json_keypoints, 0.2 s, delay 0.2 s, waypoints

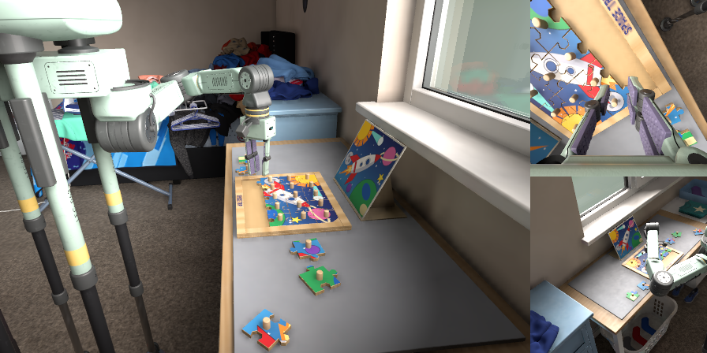R 541 78 78, 0 -1 -100, -78 63 -1, 26. Base. Camera 472 -826 452, 9 91 -41, 99 -11 -3
{"arm": {"points": [541.0, 79.2, 198.2, 559.2, 63.7, 78.3, 523.0, 92.9, 78.1]}, "base": [0.0, 0.0, 0.000]}

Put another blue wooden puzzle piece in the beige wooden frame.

{"arm": {"points": [526.2, 189.3, 192.0, 543.8, 174.0, 72.0, 508.6, 204.3, 72.0]}, "base": [0.1, 0.5, 0.001]}
